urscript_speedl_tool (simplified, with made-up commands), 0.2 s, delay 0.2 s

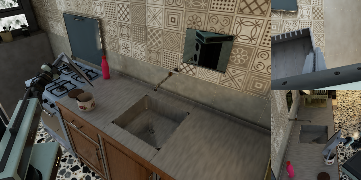R -499 500 1143, 45 -42 78, -42 -88 -23, 3. Camera 1816, -2 57 82, 100 4 0

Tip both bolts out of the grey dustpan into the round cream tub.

speedl(in_tool([0.000, 0.001, 0.002, -0.03, 0.00, -0.01]), a=5)
rq_move(255)
